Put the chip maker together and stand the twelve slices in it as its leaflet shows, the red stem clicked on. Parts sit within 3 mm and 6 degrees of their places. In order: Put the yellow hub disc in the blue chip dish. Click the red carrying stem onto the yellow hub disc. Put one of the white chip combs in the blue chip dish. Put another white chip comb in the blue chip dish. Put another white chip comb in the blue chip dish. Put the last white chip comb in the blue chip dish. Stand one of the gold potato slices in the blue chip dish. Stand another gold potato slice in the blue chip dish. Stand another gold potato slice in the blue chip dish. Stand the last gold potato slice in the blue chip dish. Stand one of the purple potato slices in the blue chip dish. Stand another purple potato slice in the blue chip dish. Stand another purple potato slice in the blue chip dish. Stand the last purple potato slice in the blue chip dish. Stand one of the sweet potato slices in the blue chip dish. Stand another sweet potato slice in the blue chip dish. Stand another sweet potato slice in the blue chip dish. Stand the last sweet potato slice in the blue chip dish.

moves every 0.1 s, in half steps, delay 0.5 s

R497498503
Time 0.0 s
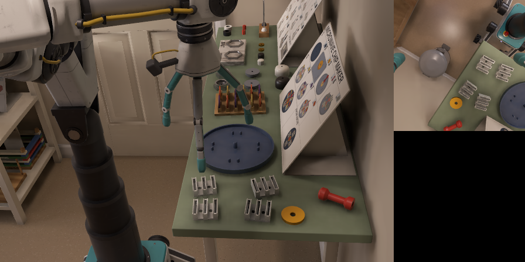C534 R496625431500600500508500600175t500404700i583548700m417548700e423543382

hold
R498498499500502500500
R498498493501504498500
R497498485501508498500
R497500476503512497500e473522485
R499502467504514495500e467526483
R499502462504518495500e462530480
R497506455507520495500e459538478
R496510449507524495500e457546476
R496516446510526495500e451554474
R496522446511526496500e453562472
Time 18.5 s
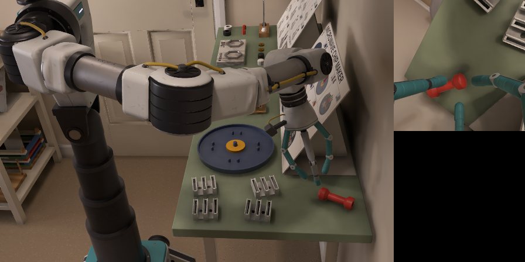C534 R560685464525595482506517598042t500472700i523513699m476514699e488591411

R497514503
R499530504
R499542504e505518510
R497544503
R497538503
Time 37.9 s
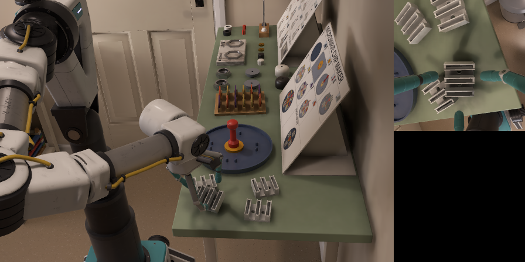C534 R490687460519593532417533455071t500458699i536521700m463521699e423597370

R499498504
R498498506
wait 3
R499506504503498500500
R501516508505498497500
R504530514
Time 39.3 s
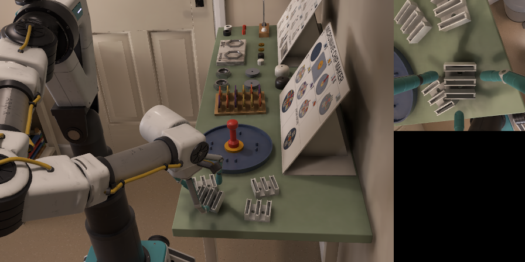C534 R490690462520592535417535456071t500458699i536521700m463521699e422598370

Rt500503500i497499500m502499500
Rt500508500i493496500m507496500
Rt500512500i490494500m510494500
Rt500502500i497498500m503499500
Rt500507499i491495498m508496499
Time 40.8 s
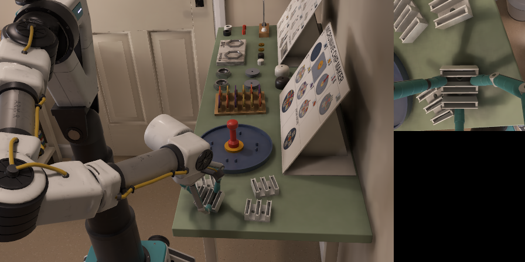C534 R491696464520591535417535456043t500473698i523511698m473515699e426601371

Rt500498500i499502500m505498499
Rt500499500i499500500m504498499
R499494504500502503500i501500500
R501482511499512507500i499500500e511494502
R502468525497522513500e533494505
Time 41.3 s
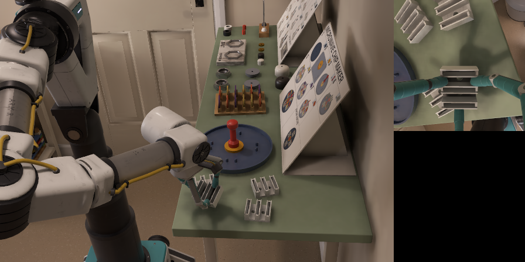C534 R491691463520591535417535457044t500473699i523513699m472516700e424599370

R504466548496532517500t500501500i497501499m504497499
R505474568493540520500
R506484585493544520500
R507490593492544522500i498502500
R506494597493546520500
R507496599491546519500e633526572
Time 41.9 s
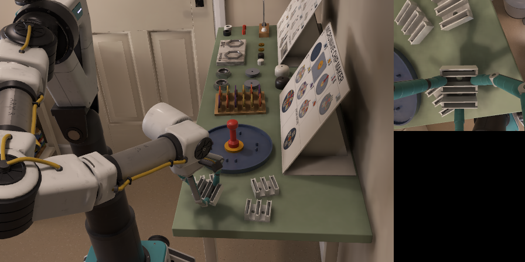C534 R491689464519592534414532461045t500472699i524512699m472516700e426599371

R506498600491546519500e630524582
R506498600491546516500
R506498600491546516500m504498499
R506496600490546515500
R506496600490548515500t500499500i499502500
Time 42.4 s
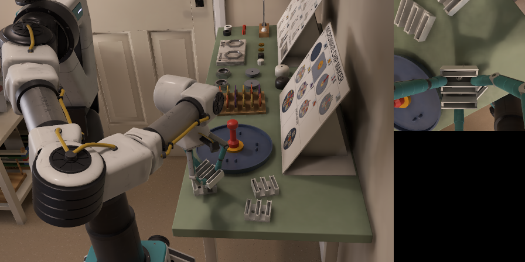C534 R492686478514596525403518486045t500472699i523513699m472516700e450603379

R506496600488548514500
R506498600490548512500e580516616
R506500597488546511500t500503500i496500500m507497499
R505504592489546509500t500505499i493498499m509495498
R505510583488544508500
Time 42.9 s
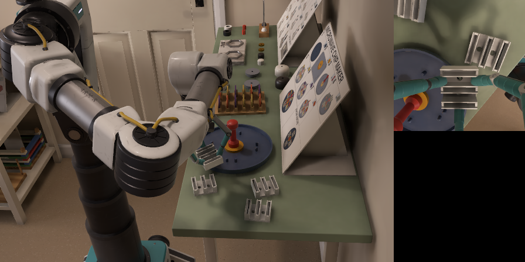C534 R493686497509598516401506516045t500472699i523513699m472516700e475609398

R503516564489538506500t500502500i495500499m507496499
R502518544490530505500t500501500i497501499m506497499
R499514523495520503500t500499500i498502499m505497499
R498508511i499502500m504498499
Rt500499500i500502500
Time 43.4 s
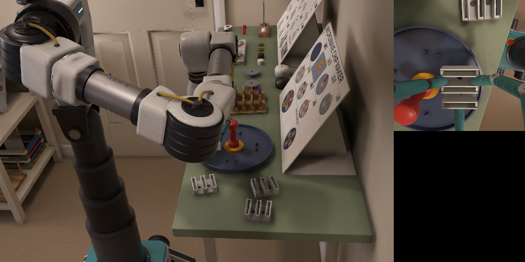C534 R494686515503600506411500546044t500473699i523513699m472516700e491612423

R499500502
Rt500501500i498501500
Ri497500500m505497499
Rt500502499i496500499m506496499
Ri497501499m505497499
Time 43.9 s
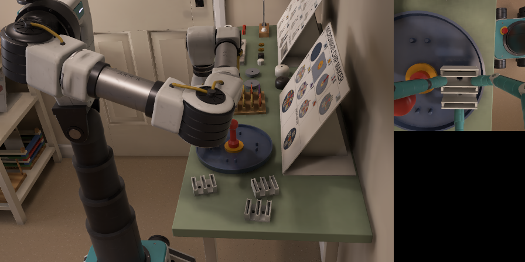C534 R495689524500600500422500563045t500472699i523513699m472516700e496616435

Rt501500500i498501500m504498499
R499498502t500501500m506497499
Rt500503500i494499499m509495498
Rm508495499
Rt500501500i496500499m506496499
Ri498501500m505497499
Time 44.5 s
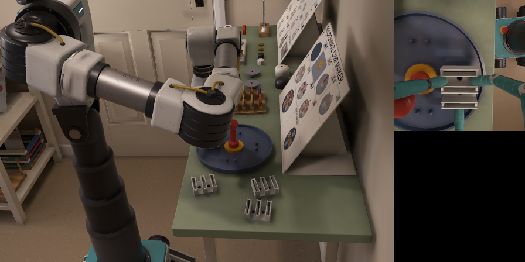C534 R495690524500600500423500563045t500473698i523513699m472516700e495616435

Rt500499500i499502500m505498499
Rm504498499
R497504500t500499500i500502500m503499499
R498512499
R497518497
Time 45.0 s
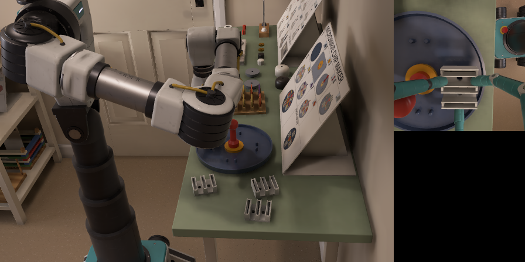C534 R495690523500600500422500563045t500473699i523513699m472516700e495616435

R498520499t500502500i497500499m505497499
R497520500t500504500i494498499m507495499
R497522503t500504499m508495498
R497520503t500502499i496499499m506496499
Rt500501499i498501499m505497499
Rt500499500m504498499
Ri499502500
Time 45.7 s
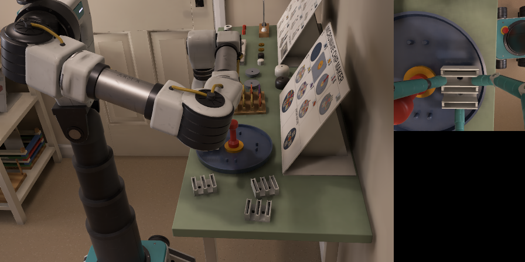C534 R495692523500600500422500563046t500472699i524513699m472516700e495617434

Rt500502500i496500500m506496499
Rt500504499i493499499m509494498
Rt500505499m510494498
Rt500502500i497499499m505497499
Rt500499500i501500500m500501500
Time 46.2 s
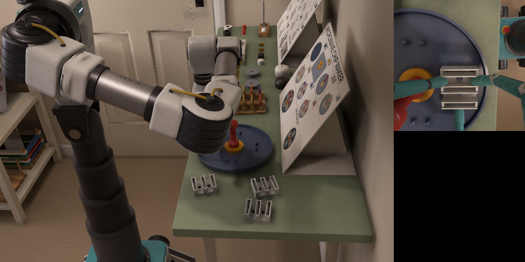C534 R495695523500600500422500563045t500472699i523513699m472516700e494619434

Rt500498500i502501500m499501500
Rt500497500m498501500
Rt500497500i503502500m498501500
Rt500496500i503502500m497501500
Rt500490501i511507501m494504500
Ri512508501m496503500
Ri510506501m498501500
Ri502501500
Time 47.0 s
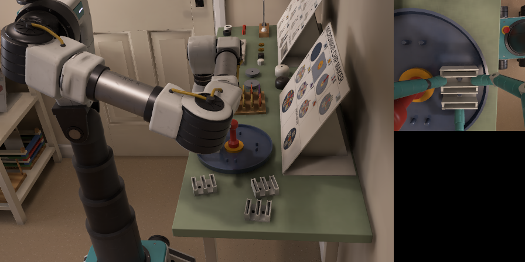C534 R495696523500600500423500563047t500471698i524513699m470517699e494619434

R499486502500502500500i498499500
R499466502
R496448489500504500500t500497500i501501500m498501500
R492440464500508500500
R486450433500512500500
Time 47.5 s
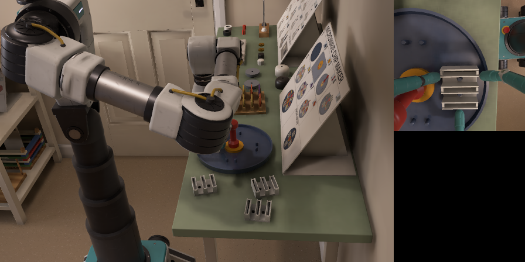C534 R495696523500600500422500563068t500461699i537521700m465520699e494619434

R481468399500514500500
R477488377499514502500
R474498367499514502500e425480367
R474504364499516502500
R474508367499516502500
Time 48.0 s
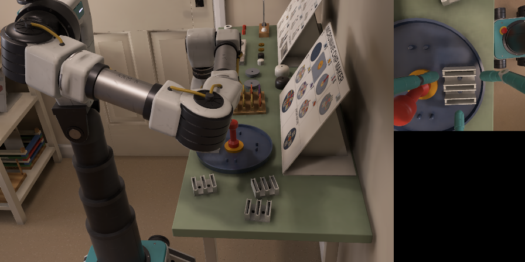C534 R494688520500600500424500565071t500458699i536521700m464521699e494616432

R477514383500514500500
R480524409500512500500
R487524441498510499500
R494518471497506500500
hold
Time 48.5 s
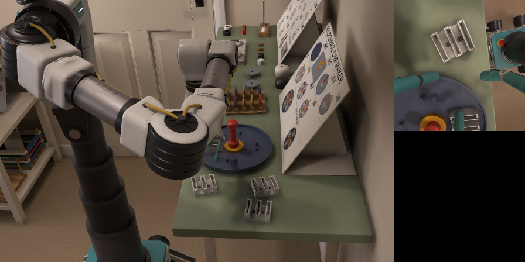C534 R491686496500600501431500573071t500458699i536521700m464521699e483612410

hold
hold
hold
R497518503
R498536506500502500500
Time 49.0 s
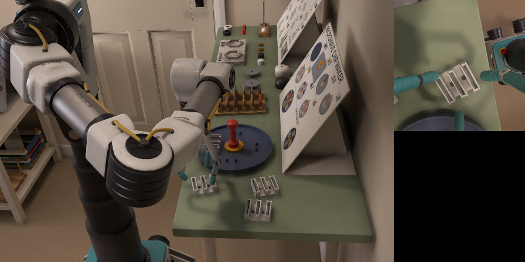C534 R488691480500600500437500577071t500458699i536521700m464521699e469611394

R496546505
R496540505
R497526503
hold
hold
Rt500503500i497499500m502499500
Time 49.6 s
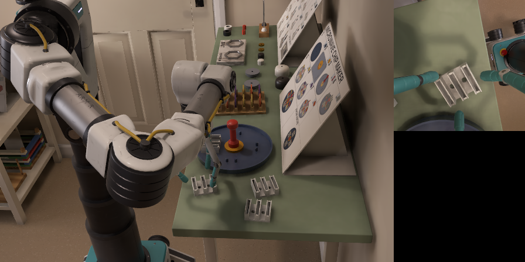C534 R488693480500600500437500578071t500458699i536521700m464521699e469612394

Rt500508500i493496500m507496500
Rt500512500i490494500m510494500
Rt500503499i495497499m505498499
Rt500508499i490494498m510494498
Rt500503500i498498500m503499500
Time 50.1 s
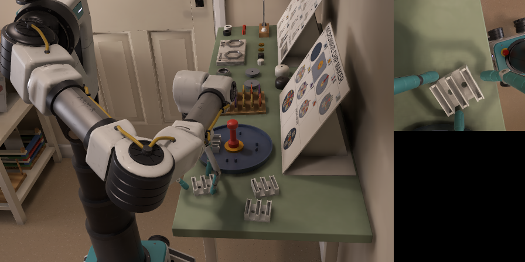C534 R488699480500600500438500578071t500458699i536521700m464521699e469615395

Rt500503500i496498500m504498500
Rt500505499i488494497m509497498
R499496502500498500500
R502480504500494500500t500507499i486493497m511496498
R506460508500486500500m510498498e508474497
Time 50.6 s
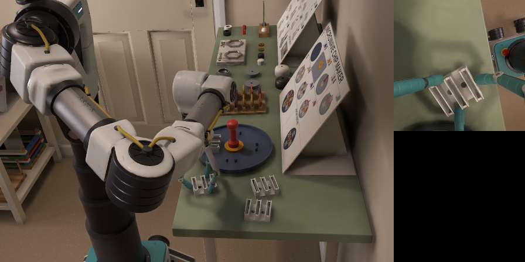C534 R488699480500600500438500578050t500468699i527516699m473515699e469615395

R523444522500474500500i488493498
R541436535500462500500t500503499i491494498m505502499
R563436546500452500500t500501500i493495498m503504500
R579438552500450500500t500499500i494495498m502503500
R598444555500450500500i495496498m501503500
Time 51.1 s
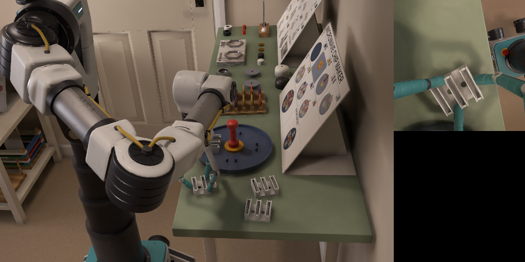C534 R488698480500600500437500578044t500472699i526515699m476512698e469615395

R611450558498450499500i496497499m500501500
R614458567498450499500t500501500i494497499m501500500
R605464574500450497500t500504499i491495498m505498499
R586472584500448500500t500505499i490494498m506498499
R569476588501448498500t500504499i491494498m505499499
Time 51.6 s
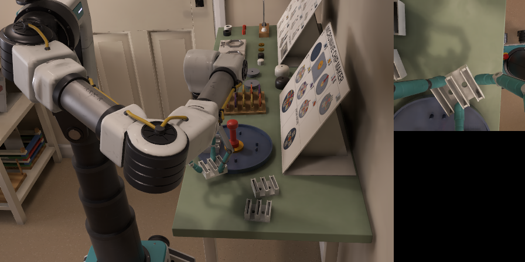C534 R497687487500600500420500560045t500472699i528516700m477513699e477609401

R552488584501448498500t500502500i492495499m504501500
R540502574500448497500t500501500i494496499m502502500
R529518559500448497500t500500501i495496499
R519532545500448497500i496497499m501503500
R512544532501448498500t500499500m500503500
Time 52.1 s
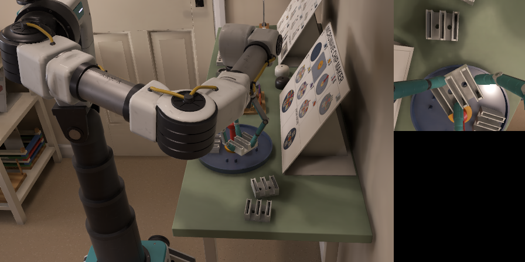C534 R517679500499600500404499529044t500473699i527516699m477512699e489605416

R507552522501450498500i497498499
R505550515500458500500
R501544508500466500500m500502500
R500528506t500502500i495497499m502501500
R500514503501488498500t500503499i494496499m504500499
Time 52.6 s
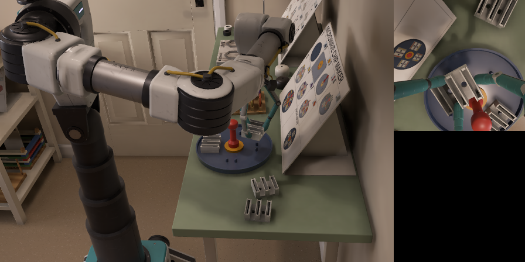C534 R526680513500600500400500494045t500472700i528516700m476512699e496605430

R499504502t500503499i493495498
Rt500501500i494496499m503501500
Rm502501500
Rt500501500
Rt500501500i496497499m501502500
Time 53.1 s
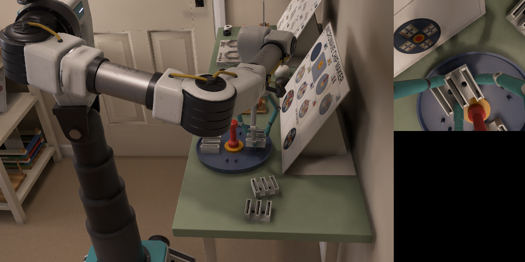C534 R527690516499600500406500467046t500471699i528516700m476513699e497609433

R497504503t500500499
R497512503m500502500
R497518503i497498499
R497518503t500503500i492496498m504499499
R497520503t500506499i488493497m508496498
R497520503t500507499i487493497m509496498
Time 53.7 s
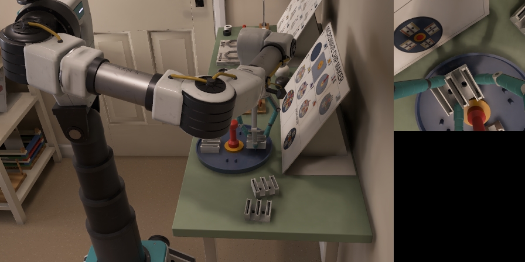C534 R527690516500600501406500465046t500472699i528516700m476513699e497609433

R499516502t500506499i489493497m508498498
R499508502t500502500i491494498m505501499
Rt500501500i493495499m504503500
Rt500499500i494496499m502504500
Ri495497499
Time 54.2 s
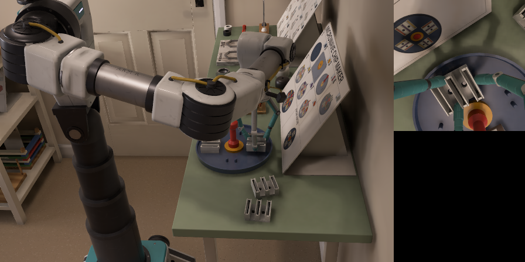C534 R527694516500600501406500465044t500472699i527516699m476512699e496611433

Rt500499500m501503500
Ri496498499m500502500
Ri499499500m500501500
Ri501500500m500501500
Rt500499500i501501500m499501500
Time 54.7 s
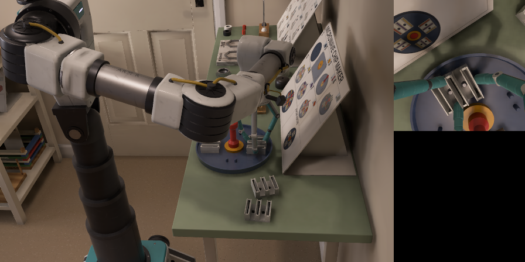C534 R527696516500600501406500465044t500473699i528516700m477512699e496612433

Rt500498500i502501500m498501500
Rt500497500i502501500m497502500
Rt500492500i504503500m493505500
Rt500487501i505503500m490507501
Rt500488501i503502500m493505501
Rt500496501
R497494503t500501500
R497474503500502500500
R500450500500504500500t500498500i502502500m498502500e505472497
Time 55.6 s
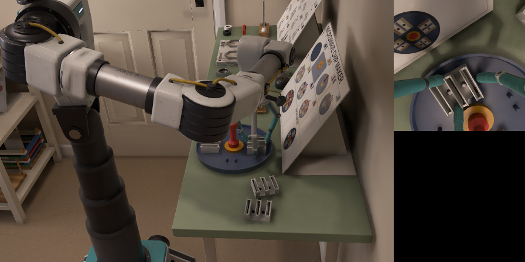C534 R527696516500600501406500465057t500466699i532518700m471516699e496612433

R512422489498512499500e506454490
R523408473497518500500i502501500
R526424436499520502500
R516454398499516502500
R504488369500512500500
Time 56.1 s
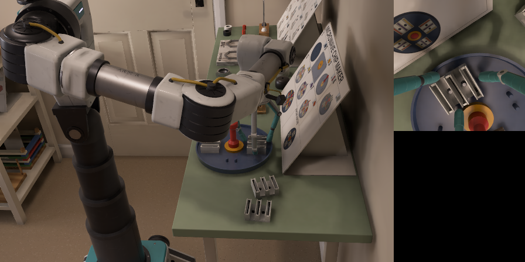C534 R527694516500600501406500465067t500460699i534520700m466519700e496611433

R494512357500508500500
R489526356500510500500
R488536363500514500500
R490542389499516502500
R493544420499516502500
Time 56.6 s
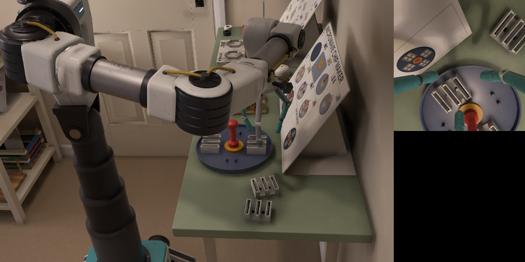C534 R531681506500600500403500475071t500458700i536521700m464521700e495603427

R497534455
hold
hold
hold
hold
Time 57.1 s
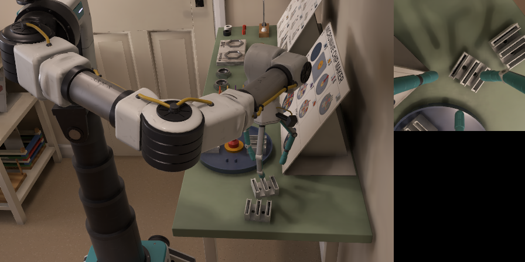C534 R530687479500600500401500483071t500458700i536521700m464521700e483604406

R496520505
R495538503500500497500
R493548505
R497540503
R497526503
hold
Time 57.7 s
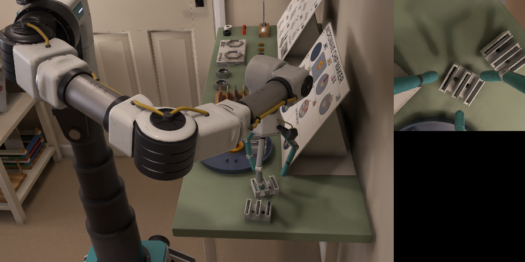C534 R530691475500600500401500487071t500458700i536521700m464521700e480606403

hold
Rt500503500i497499500m502498500
Rt500509500i493496500m507495500
Rt500512500i490494500m510494500
Rt500504499i495497499m505497499
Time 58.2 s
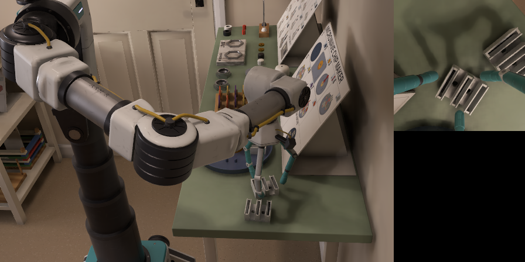C534 R530698475500600500401500487071t500458700i536521700m464521700e479609403

Rt500508498i489494497m511494497
Rt500501500i499500500m501500500
Rt500505500i496497500m504498500
Rt500509498i493494498m507494498
R497494503500502500500
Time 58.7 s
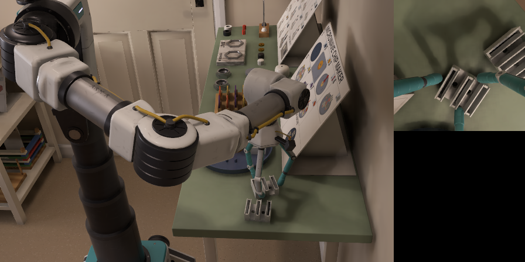C534 R530699475501600500401501487055t500466700i530517700m470517700e479610403

R493478508500504500500t500509498i492493498m508493498
R487460518500508500500
R469450545500512500500i494492499m506493499
R449450572500518500500i499493499m501493499
R432454594500522500500t500507499i504495500m496495500e529490533
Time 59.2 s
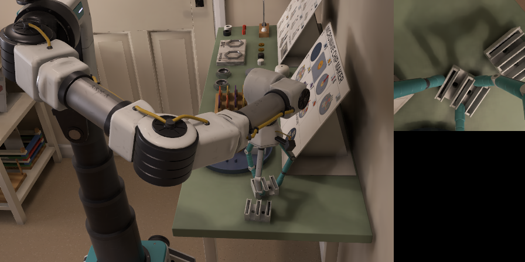C534 R530699475501600500401501487045t500470699i523515699m477515699e479610403

R426458605499526502500t500505500i506497501m495497501e537492545
R424466606499528502500i505498501m495498501
R427478603499528502500t500505499
R441500581500526500500t500504499i503499500m496499500
R459520557502520501500t500503499i503499500
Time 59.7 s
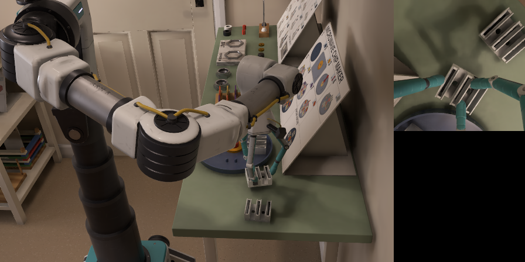C534 R525692482501600500400501494039t500469699i519514698m481514698e481608404

R477524530502514501500t500502500i501499500m499499500
R488516514t500505499i497497499m504497499
Rt500508498i492494498m508494498
Rt500509498
Ri495495499m505495499
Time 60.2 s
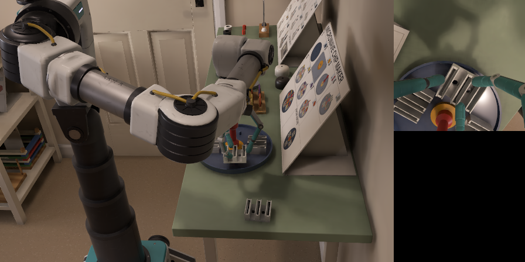C534 R511688501501600499401501512045t500469699i523515699m477515699e488608415

Rt500506499i498496499m501497499
Rt500504499i501496499m498498500
R499494502500498500500t500504500i502497500m497498501
R499492502500494500500t500503500i502497500m497499501
R499496502t500505500i500496500m499497500
